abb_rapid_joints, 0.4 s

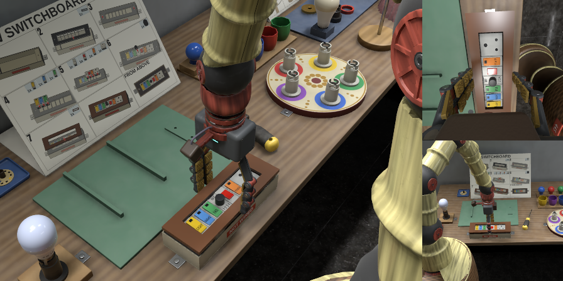R joints 26 9 45 103 1 21 58, 427 -192 848, 1 0 -100, -100 -9 -1, 85. Torso joints 248. Camera 27 243 1533, 51 -52 -68, -72 -69 -1
MoveAbsJ [26.2,9.4,45.2,103.4,1.2,21.5,57.6], vmax, fine, tool0;
g_MoveTo 84.6;
Set_torso [248.2];

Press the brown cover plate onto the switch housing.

MoveAbsJ [26.3,11.4,46.2,102.2,1.6,19.6,57.1], vmax, fine, tool0;
g_MoveTo 75.3;
